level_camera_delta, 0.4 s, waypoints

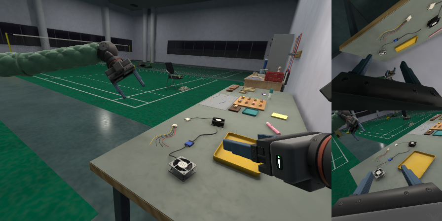R 173 157 273, -28 37 89, 95 -2 30, 78. L -124 143 620, 61 65 -45, 79 -51 33, 79. Camera 327, 2 34 94, 100 -6 0

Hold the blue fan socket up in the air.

R502510531489490488491 L556523465532514507491
